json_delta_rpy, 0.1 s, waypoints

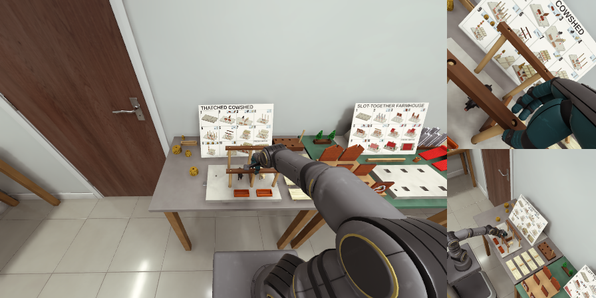R 446 12 151, -1 1 -100, 100 -1 -1, 23, tips 13 22 104, 20 57 105, 6 57 104. Base. Camera 22 157 662, 74 -2 -68, -2 -100 0

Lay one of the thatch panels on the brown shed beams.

{"arm": {"position": {"x": -9.9, "y": -72.4, "z": 30.6}, "rotation": {"roll": -0.4, "pitch": -0.1, "yaw": -23.7}, "grip": 0.33, "thumb": {"thumb_x": 0.1, "thumb_y": -2.4, "thumb_z": 0.0}, "index": {"index_x": 0.0, "index_y": 2.2, "index_z": 0.0}, "middle": {"middle_x": 0.0, "middle_y": 1.8, "middle_z": 0.0}}, "base": {"forward": -0.5, "left": 0.8, "turn_left": 0.0}}
